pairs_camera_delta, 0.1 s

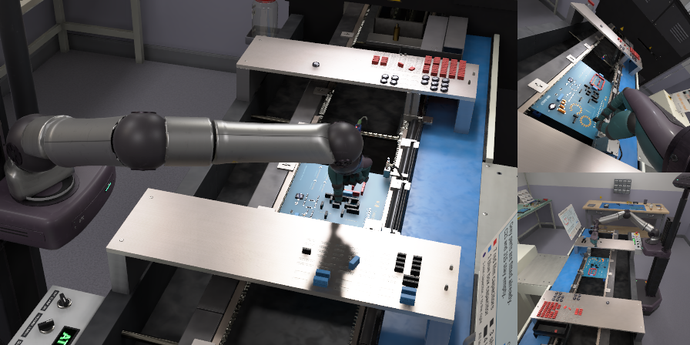R 168 44 1537, 0 79 61, 30 -58 76, 0, tips 15 39 124, 16 54 126, 6 44 66, -10 41 59, -22 41 54. Base. Camera 1196, 1 -82 -57

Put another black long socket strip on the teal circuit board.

position x=+23 y=-4 z=+59 rotation rx=+0.2 ry=+0.8 rz=-0.1 thumb thumb_x=+1 thumb_y=+6 thumb_z=-2 index index_x=+1 index_y=-7 index_z=-2 middle middle_x=+0 middle_y=+0 middle_z=+0 ring ring_x=+0 ring_y=+0 ring_z=+0 little little_x=+0 little_y=+0 little_z=+0
